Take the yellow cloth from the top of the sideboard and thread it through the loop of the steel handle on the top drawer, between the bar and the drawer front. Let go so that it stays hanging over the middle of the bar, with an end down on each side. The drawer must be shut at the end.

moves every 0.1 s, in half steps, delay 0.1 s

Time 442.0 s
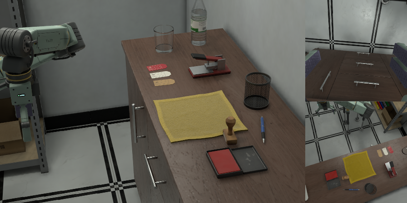C532 R408690530497600494473505596120e426665615

hold
R509500505497496500500
R522500511496490502497
R540502519492480503500
R557502523488472505500
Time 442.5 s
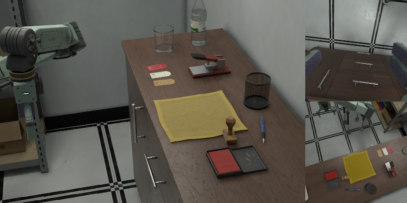C532 R410690531496600492470506595117e427666617

R569502531485466505500
R570502532483466504496
R570502532483466504500
R569502531485466505497
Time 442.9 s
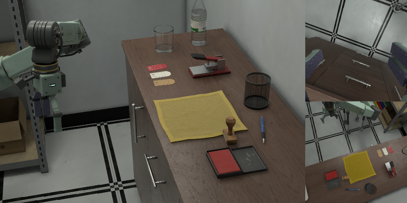C532 R425690538496598480447515583113e429669630

R567504529485466505500
R569504531485464505500
R570502532483464504500
R572502530483466504495
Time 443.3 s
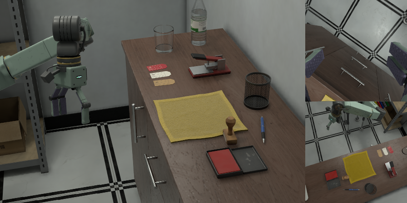C532 R439691544498595468427521565111e429674641

R569502531485466505500
R570502532485466505496
R569502531483466504500
R570502532483466504500
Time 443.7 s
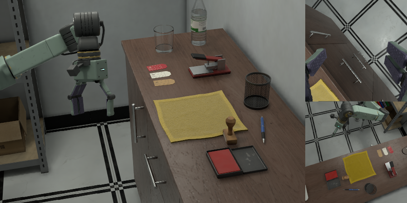C532 R454691550504591458413524543105e428678651

R570502532486466504500
R570502532485466505496
R570502532483464504500
R570502532483464504497
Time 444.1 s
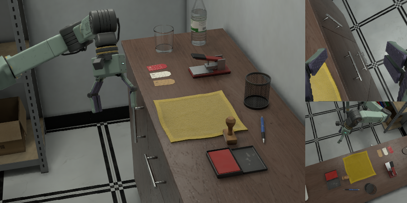C532 R466692556511587451405524522102e427682658

R569502531486466504500
R569502531485466505500
R570502532483466504500
R570502532483466504496e498520514
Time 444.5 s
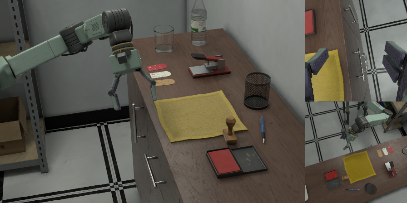C532 R483692563522581445403521491099e425685663

R570502532486466504500
R569502531486466504497
R570502532483466504500
R569502534483466504500
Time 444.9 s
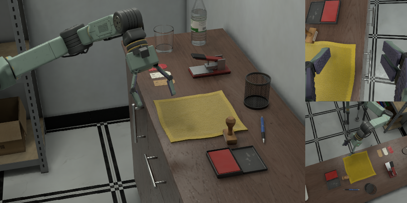C532 R497692569533575443407515466093e425688665

R570502532485466505500
R569502531486466504496
R570502532483464504500
R570504535483464504497
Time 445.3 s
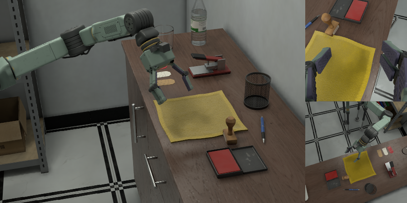C532 R512693576544571444418507444089e425689666

R569502534483466504500
R569502531486466504500
R578510526486466504497
R583522517486468504500
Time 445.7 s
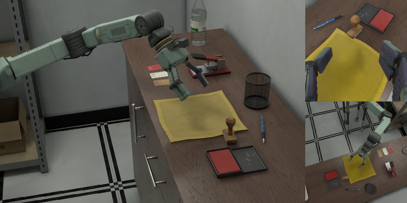C532 R526694583554566449434496425086e426689664

R584538501487474502500
R577548488493484502500
R564550476498492499500
R555550471
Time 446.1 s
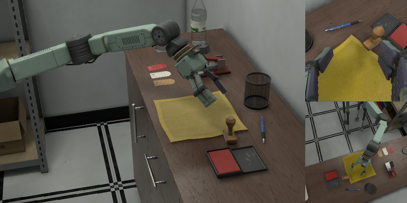C532 R543701582560564453446489416084e430692654

R542542473
R531532479
R517518486
hold
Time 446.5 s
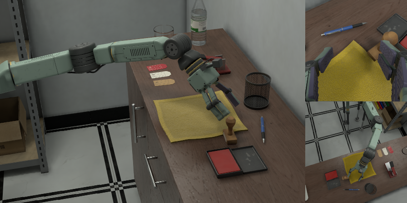C532 R551709578561564453447489416084e434695643

R501502498
hold
hold
R500502500
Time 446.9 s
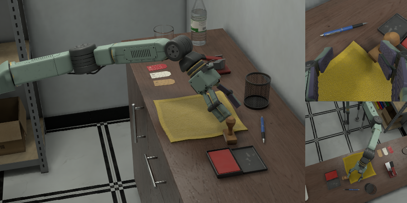C532 R551710577561564454447490416084e434695642

R500506500
R502508501
R502510501
R502510501
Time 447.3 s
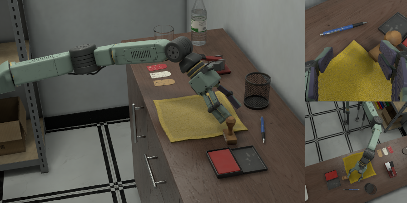C532 R552711577561564454447490416084e434696642

R500510500
R502508501
R502508501
R502510501499500502500
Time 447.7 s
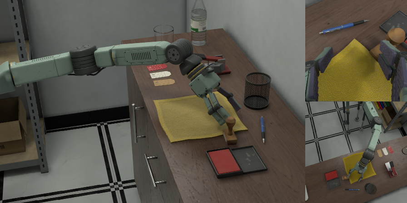C532 R552713578561564454447490416084e435697642

R500512500
R499512502
R500512500
R500512500
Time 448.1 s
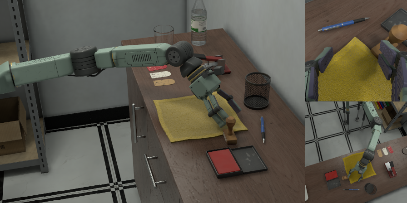C532 R552715578561564453447489416084e435698643

R500512500
R499512502
R500512500
R500512500
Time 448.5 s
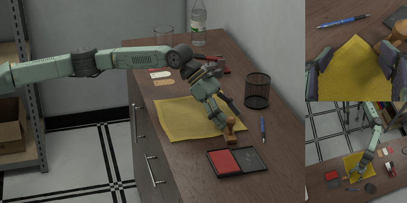C532 R552718578561564453447489416084e435699643

R501514498
R501514498
R500500500
R501498498
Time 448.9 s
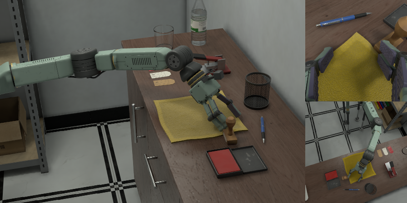C532 R552719578561564453447489416084e434700644

hold
hold
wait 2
R500500500500500500490
R499500502
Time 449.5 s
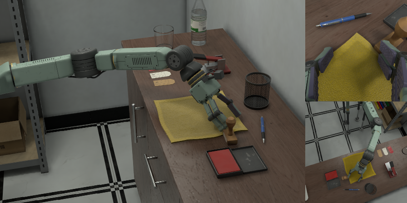C532 R552719578561564453447489416084e435700643

R497502503497500500490
R497504503496500502490
R499506504496500502490
R499506502496500505490
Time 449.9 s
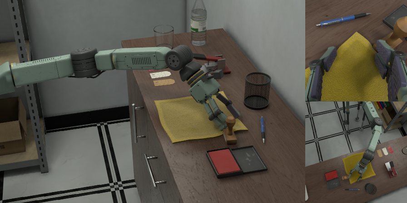C532 R551719578561563452447487416070e434701645

R500508503496500505490
R502508501495500503490
R500510503493500505490
R502510501492500506490
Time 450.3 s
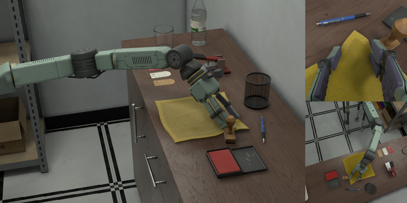C532 R551719579560563450447483417051e434701645

R502510501493500508490
R500512500492500509490
R500510500492500506490
R500510500495502506490
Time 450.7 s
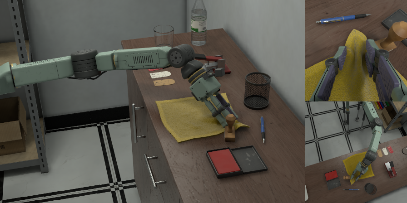C532 R551719579557562446448477418035e434702644

R501510498497502503490
R501508498500500503500
R503510503502498501497
hold
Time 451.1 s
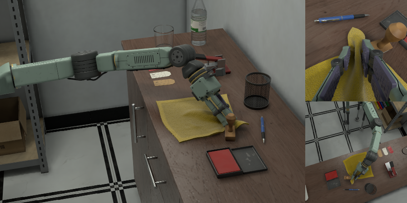C532 R551719579556561444448473419022e435702644

R503510503502500501492
hold
hold
hold
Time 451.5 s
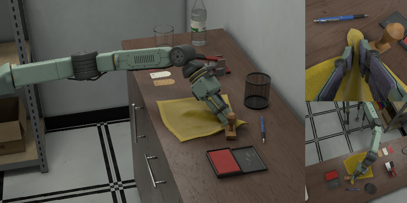C532 R551718578556561444448473419012e435702643

R503512503503500500494
R503510503503500500494
hold
R503512503
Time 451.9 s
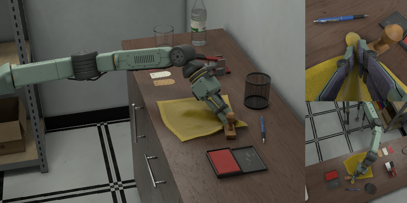C532 R551718578556561444448473419006e435702643

hold
hold
R503510503503500500490
hold
R503512503
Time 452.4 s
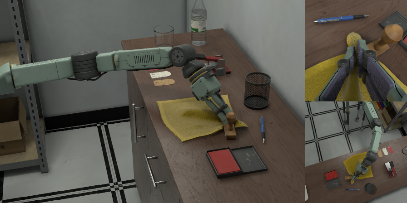C532 R551718578556561444448473419005e435702643

hold
hold
hold
R498490506507498498500
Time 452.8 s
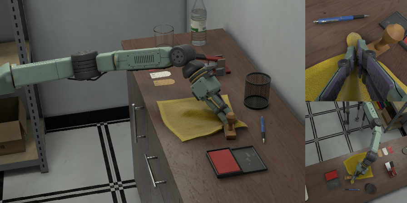C532 R551718578556561444448473419004e435702643

R491466511512498495500
R483430514518500492500
R477404514520500489500
R474390517525500487500
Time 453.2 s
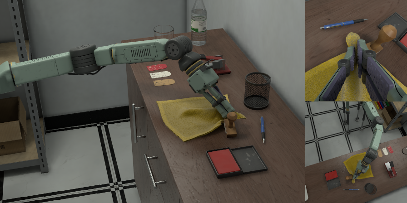C532 R549709580559563450448483417004e434698646

R470392519523500488500
R463398524518500492500
R455406527511500494500
R447408533
